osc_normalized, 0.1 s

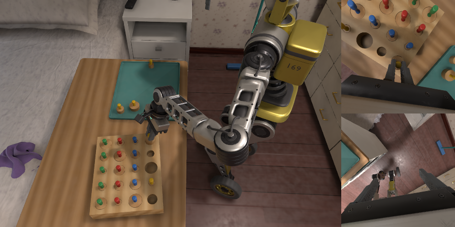R 379 -270 250, 0 0 -100, 0 -100 0, 110. L 323 462 91, 18 27 -95, 80 -59 -1, 14. Base. Camera 13 878 923, 28 -53 -80, -89 -46 -1

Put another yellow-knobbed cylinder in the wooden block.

[0.000, 0.000, 0.000, 0.000, 0.000, 0.000, -1.00, 0.000, -0.001, -0.031, 0.000, 0.000, 0.000, 0.99, 0.000, 0.000, 0.000]
